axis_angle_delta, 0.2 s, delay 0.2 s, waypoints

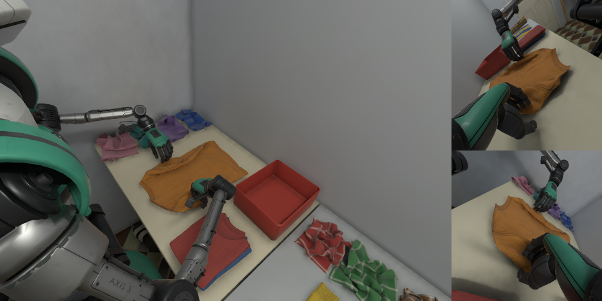R 418 -83 26, 2 6 -100, 12 99 7, 31, tips 14 24 125, 21 70 125, 4 70 125, -12 70 122, -28 72 109. L 420 223 29, 2 -10 -100, -17 98 -10, 34, tips 15 -22 125, 21 -71 125, 4 -71 125, -13 -72 122, -28 -74 109. Base. Camera 110 -499 707, 55 54 -63, 74 -67 8

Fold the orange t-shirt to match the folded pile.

right position: -0.1 0.0 -0.3; rotation: 0.93 0.37 -0.03 0.5; gripper: 3.0; thumb: 0.0 0.0 0.0; index: 0.0 0.0 0.0; middle: 0.0 -0.1 0.0; ring: 0.0 0.0 0.0; little: 0.0 0.0 0.0
left position: -0.1 0.0 -0.3; gripper: 3.4; thumb: 0.0 0.0 0.0; index: 0.0 -0.1 0.0; middle: 0.0 -0.1 0.0; ring: 0.0 0.0 0.0; little: 0.0 0.0 0.0
base: 0.0 0.0 0.0
